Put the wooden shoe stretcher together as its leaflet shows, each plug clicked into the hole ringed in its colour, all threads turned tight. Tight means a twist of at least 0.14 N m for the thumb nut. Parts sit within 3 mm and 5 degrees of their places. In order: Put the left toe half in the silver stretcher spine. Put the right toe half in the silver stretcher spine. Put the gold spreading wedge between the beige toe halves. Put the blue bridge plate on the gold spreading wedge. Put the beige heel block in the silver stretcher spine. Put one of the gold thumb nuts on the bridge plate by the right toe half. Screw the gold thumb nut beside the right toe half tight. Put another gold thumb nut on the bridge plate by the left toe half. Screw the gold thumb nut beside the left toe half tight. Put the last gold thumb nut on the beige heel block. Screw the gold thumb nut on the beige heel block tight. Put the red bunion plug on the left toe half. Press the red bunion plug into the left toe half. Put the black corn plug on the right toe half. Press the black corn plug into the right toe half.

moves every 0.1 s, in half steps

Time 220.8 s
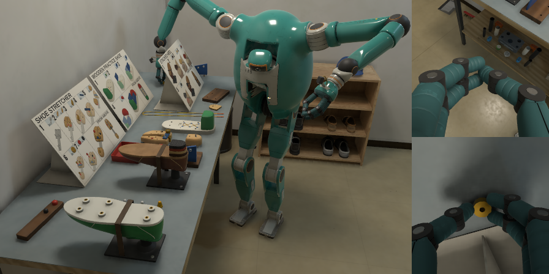C528 R436701800500600500545500589014t500484645i512515646m488515647e473577802 L591653579432564465454500589000t500506645i512497646m488497646e688587638

R500472500
R500484500
R500494500
hold
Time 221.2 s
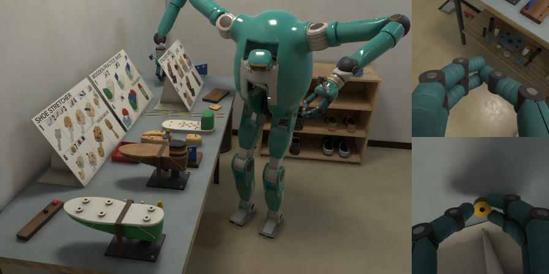C528 R436697800500600500545500590014t500484645i512515646m488515647e475575803 L591653579432564465454500589000t500506645i512497646m488497646e688587638

R500500500
hold
hold
R494482501500496500500 L492484505
R490460501500490500500 L481464512
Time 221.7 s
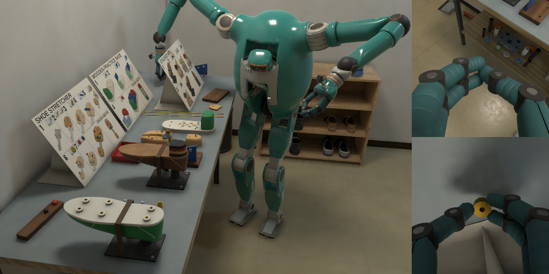C528 R435695800500600500543500590014t500484645i512515646m488515647e476574803 L589651580431564465454500589000t500506645i512497646m488497646e688587638

R482436500500482500500 L468448521
R478422496500474500500 L458444526
R472418481500458500500e536480517 L460454524
R468420463500442500500 L468470519
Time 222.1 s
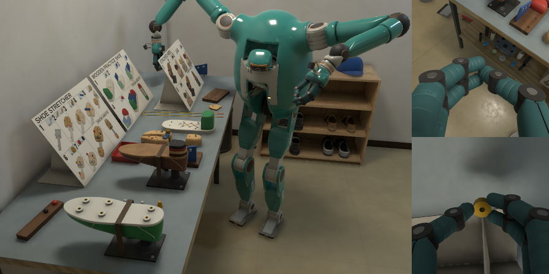C528 R430678797500600500519500598014t500484645i512515646m488515647e484569806 L582640585432564465454500589000t500506645i512497646m488497646e687585638

R466428445500428500500 L481486510
R465434433500416500500
R465438427500412500500 L500500500
R464440425500412502500
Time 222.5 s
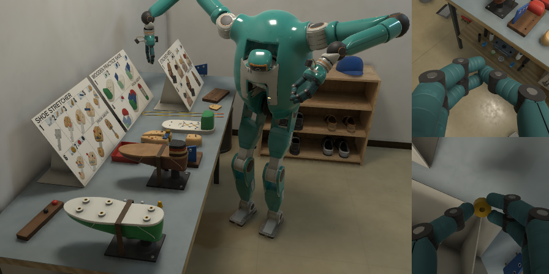C528 R422664783500600501459499591014t500484645i512515646m488515647e484569806 L580639585432564465454500589000t500506645i512497646m488497646e687585637

R466442425498410502500
R470442423498410500500
R476446420500412500500
R482450415500412500500
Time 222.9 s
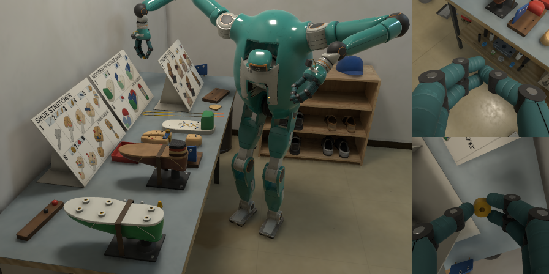C528 R416652765499600500411499546014t500484645i512515646m488515647e479572804 L580639586432564465454500589000t500506645i512497646m488497646e687585637

R491454412500410500500
R499456408500410500500
R509462405500412502500
R514466402500414502500
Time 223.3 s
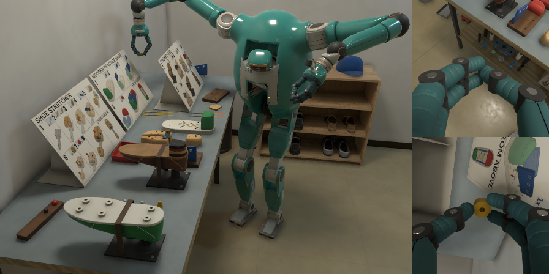C528 R416643745499600500402499482014t500484645i512515646m488515647e471577799 L580639585432564465454500589000t500506645i512497646m488497646e687585637

R520468401500414500500
R524470399500414498500
R524472399498416500500
R524474401498416500500
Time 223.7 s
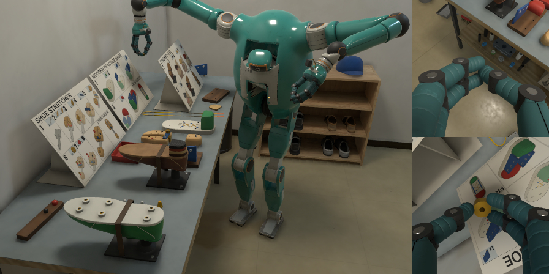C528 R421637726499600499426499432014t500484645i512515646m488515647e461583790 L580639585432564465454500589000t500506645i512497646m488497646e687585637

R530478402500414500500
R534484402500412500500e461522430
R541492405500412500500e469518429
R547498409500412500500e475514430
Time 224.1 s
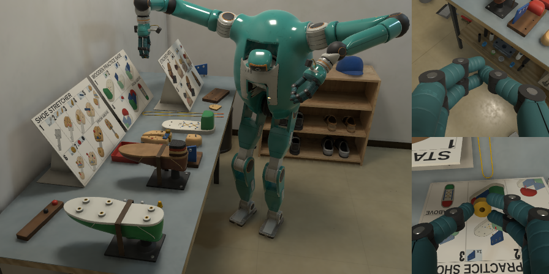C528 R430634702500600499491499400014t500484645i512515646m488515647e453588775 L580640585432564465454500589000t500506645i512497646m488497646e687585637

R554510414500412500500e479516434
R558514418498412500500e484518437
R563524423500410500500e485522435
R567528427500410500500e488524437
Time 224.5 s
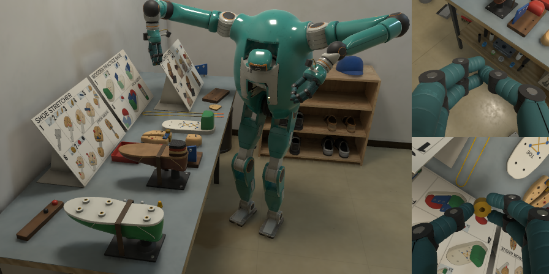C528 R442637685500600499554500416014t500484645i512515646m488515647e449592760 L580639585432564465454500589000t500506645i512497646m488497646e687585637

R571536431500412500500
R574538432498414500500
R574534432498414500500
R576538432500414498500
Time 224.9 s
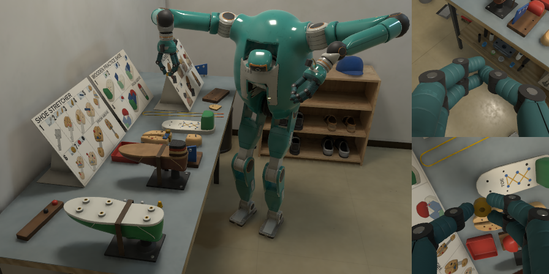C528 R459645670500600499594500466014t500484645i512515646m488515647e448598746 L580639586432564465454500589000t500506645i512497646m488497646e687585637

R574540432500414498500
R574540432498412500500e514524422
R574538434498414500500
R574536434500414500500
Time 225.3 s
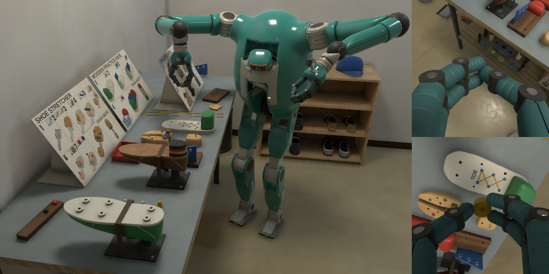C528 R475654655501600500595500530014t500484645i512515646m488515647e451604729 L580639585432564465454500589000t500506645i512497646m488497646e687585637

R570538437500418500500
R562532441498426500500
R548524457498444500500
R531516473500464500500
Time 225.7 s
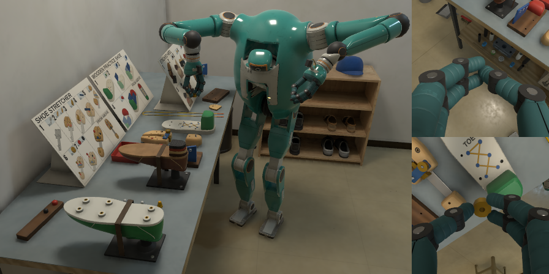C528 R486660645500600500572500569014t500484645i512515646m488515647e456609714 L580640585432564465454500589000t500506645i512497646m488497646e687585637

R515506486500482500500t500505498i500497499m500495498
hold
R500500500
hold
hold
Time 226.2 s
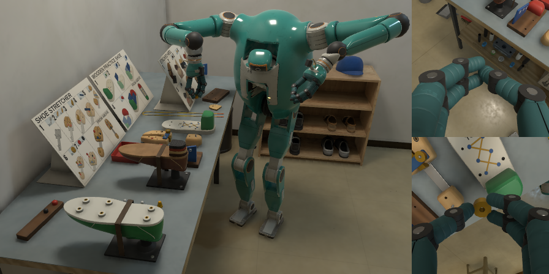C528 R488661643500600500566500575013t500484645i512515646m488515646e458610711 L580639585432564465454500589000t500506645i512497646m488497646e687585637

hold
hold
R498502500
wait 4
B501502498
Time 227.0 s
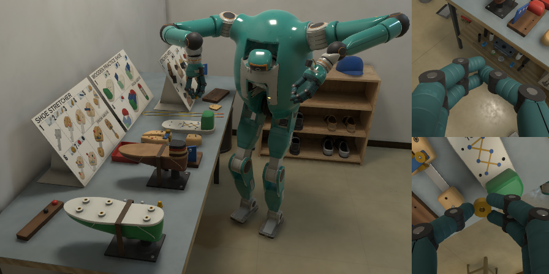C528 R488661643500600500567500575013t500484645i512515646m488515646e458610712 L580639585432564465454500589000t500506645i512497646m488497646e687585637

B501504495
B501506492
B502507490
B503509488
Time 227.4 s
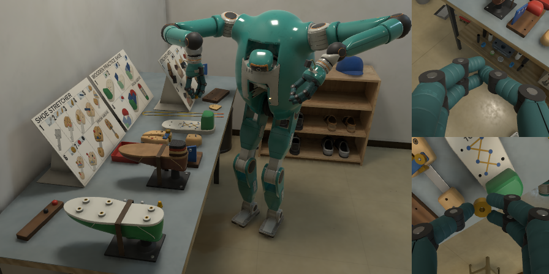C528 R488661644500600500569500573013t500484645i512515646m488515646e459610713 L579639584431564467457500590000t500506645i512497646m488497646e686585633

B503511486
B503513483
B504515480
B505517478
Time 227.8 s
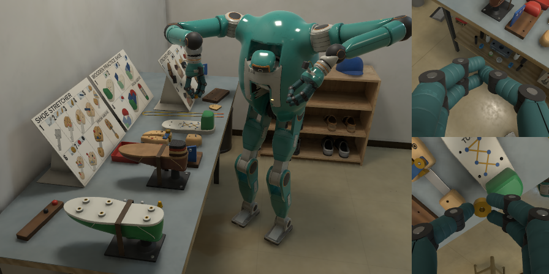C528 R488661644500600500572500569013t500484645i512515646m488515646e462610714 L575639579429564471462500592000t500506645i512497646m488497646e685585623

B505518476
B506520474
B506522472
B507523470
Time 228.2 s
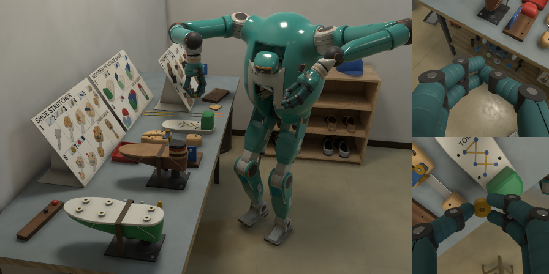C528 R487661645500600500578500563013t500484645i512515646m488515646e468610717 L569639573427564476469500595000t500506645i512497646m488497646e683585609

B507524468
B508526465
B508528463
B509529462
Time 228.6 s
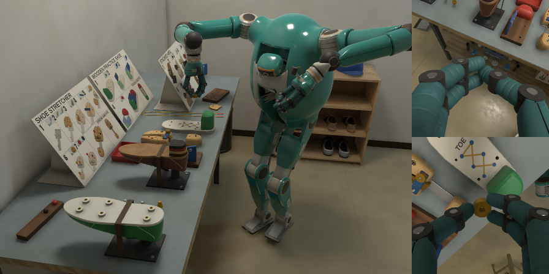C528 R487661646500600500584500554013t500484645i512515646m488515646e475610720 L561639566425564484479500598000t500506645i512497646m488497646e678585590

B509530460
B509532458
B510533457
B510534456
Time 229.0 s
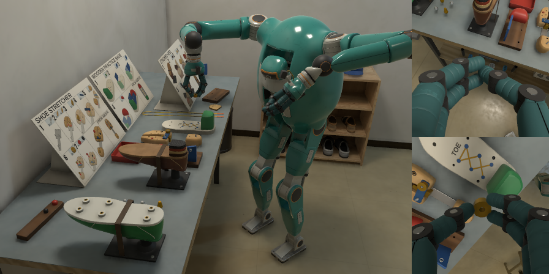C528 R487661647500600500590500543013t500484645i512515646m488515646e484610722 L550639559424564494492500600000t500506645i512497646m488497646e669585568

B511534454
B511535453
B511537451
B511538450
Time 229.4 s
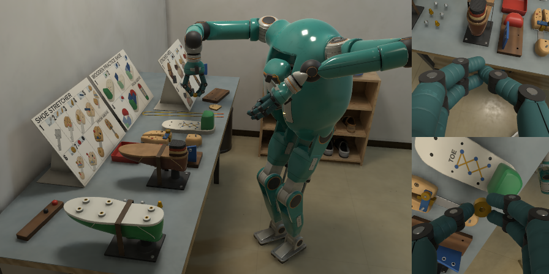C528 R487661649500600500595500530013t500484645i512515646m488515646e495610723 L537639552424564505506500600000t500506645i512497646m488497646e656585545

R502500498 B512538450
B512539449
B512539448
B513539447
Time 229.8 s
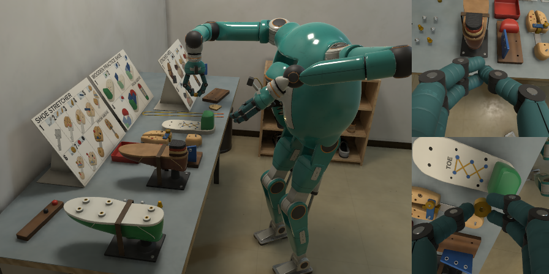C528 R488661650500600500599500515013t500484645i512515646m488515646e506610723 L522639547425564517522500598000t500506645i512497646m488497646e639585521

B513540447
B513541447
B513541446
B513540446
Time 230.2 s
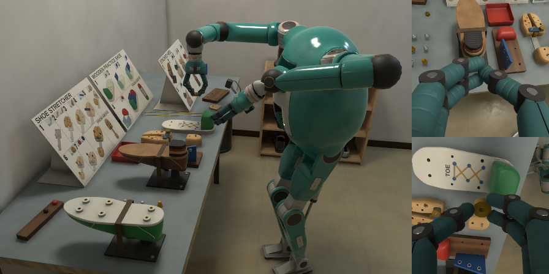C528 R488661651500600500600500501013t500484645i512515646m488515646e518610720 L507639544428564527535500594000t500506645i512497646m488497646e617585500

B512540446
B512541446
B513541446
B513540446
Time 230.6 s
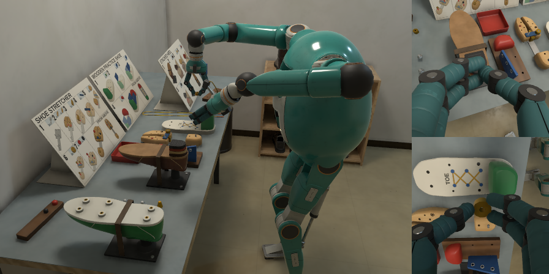C528 R489661653500600500599500485013t500484645i512515646m488515646e530610716 L491639544434564538550500587000t500506645i512497646m488497646e591585483

B513540447
B512540447
B512539448
B512538449
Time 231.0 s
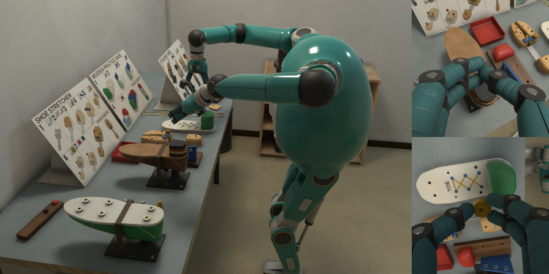C528 R490661655500600500594500467013t500484645i512515646m488515646e540610710 L472639547442564550565500576000t500506645i512497646m488497646e564585470

B512538450
B511537451
B511537452
B511536453
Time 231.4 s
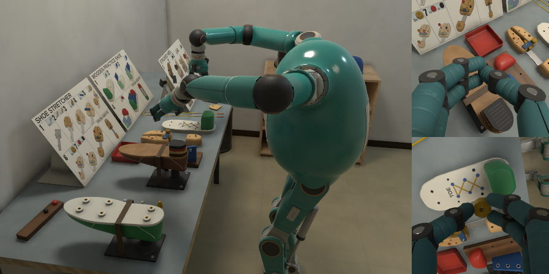C528 R491661656500600500589500454013t500484645i512515646m488515646e549610703 L458639552449564558575500566000t500506645i512497646m488497646e537585462

B511535454
B510533456
B510532457
B509531459
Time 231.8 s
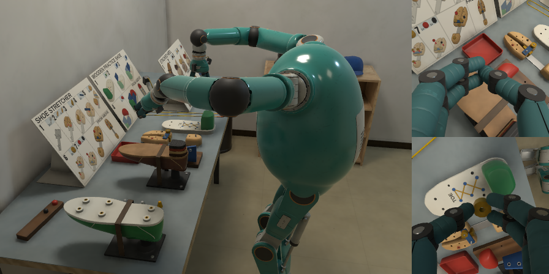C528 R492661657500600500582500442013t500484645i512515646m488515646e556610696 L445639558458564564583500556000t500506645i512497646m488497646e512585459

B509530460
B508529462
B508527464
B508526466
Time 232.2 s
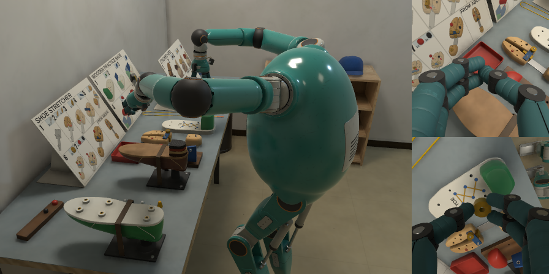C528 R493661657500600500575500434013t500484645i512515646m488515646e561610689 L436639564465564568589500546000t500506645i512497646m488497646e490585458

B507524468
B506523470
B506521472
B506519475
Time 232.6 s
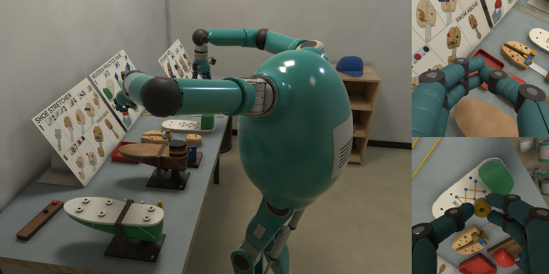C528 R494661657500600500569500427013t500484645i512515646m488515646e564610683 L429639570471564571593500538000t500506645i512497646m488497646e473585460

B505517477
B504516479
B504515481
B504513483
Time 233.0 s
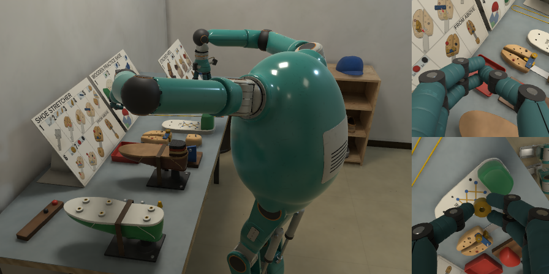C528 R495661658500600500564500423013t500484645i512515646m488515646e567610678 L424639575475564573595500532000t500506645i512497646m488497646e461585462

B503511486
B502508489
B502507491
B501505493
